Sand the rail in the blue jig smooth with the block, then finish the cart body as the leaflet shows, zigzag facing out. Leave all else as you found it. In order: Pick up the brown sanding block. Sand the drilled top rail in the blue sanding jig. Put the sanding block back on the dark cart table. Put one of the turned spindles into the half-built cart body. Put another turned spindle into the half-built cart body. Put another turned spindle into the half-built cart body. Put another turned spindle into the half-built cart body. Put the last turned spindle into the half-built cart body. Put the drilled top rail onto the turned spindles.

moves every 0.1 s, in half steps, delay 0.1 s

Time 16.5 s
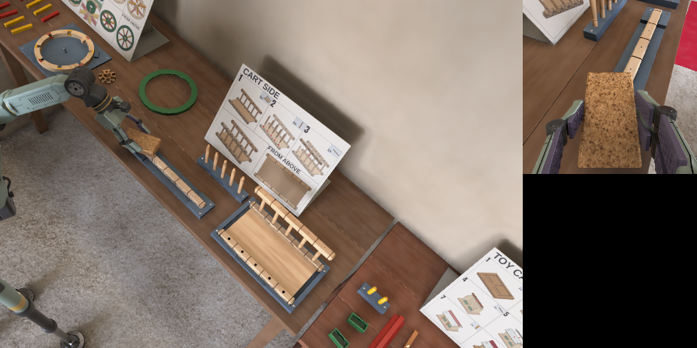C558 R451790443565573478468500405061e331789447

R589508416
R588508418
R591508417
R589508416
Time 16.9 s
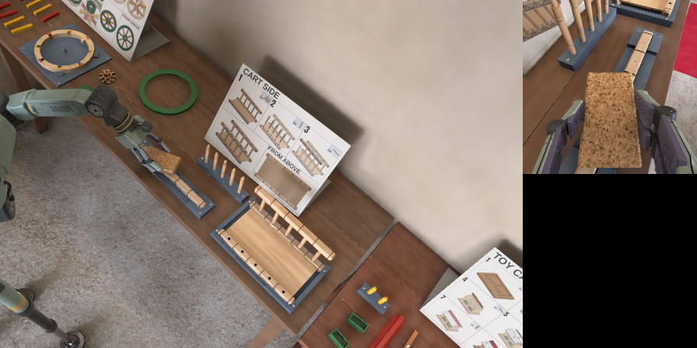C558 R469790427565573478469500405061e346784453

R586508419
R588508418
R588508418
R589508416
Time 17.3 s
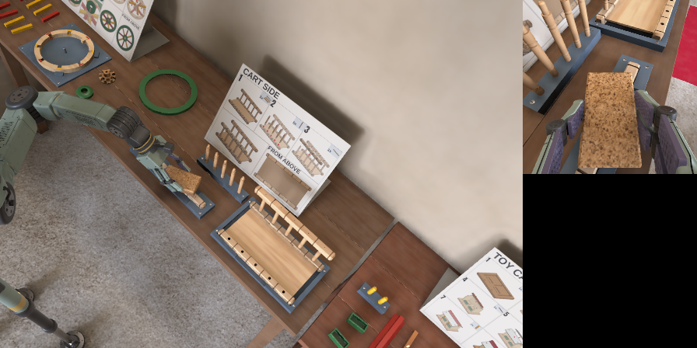C558 R486790412565573478468500405061e366778457

R589508416
R588508418
R553508450
R489508510
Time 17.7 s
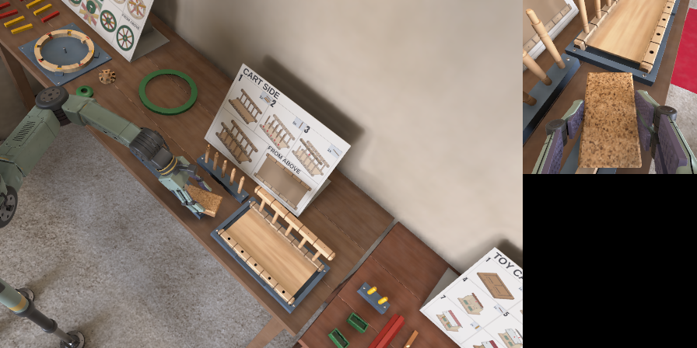C558 R503790396565573478468500405061e388772456

R436508560
R413508580
R413508580
R415508579
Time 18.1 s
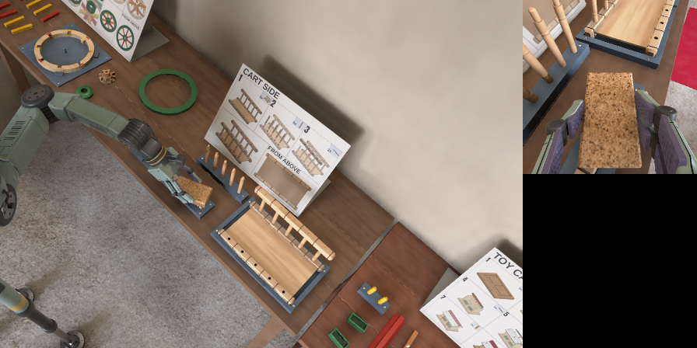C558 R491790406565573478468500405061e378775457

R413508580
R412508582
R412508582
R412508582
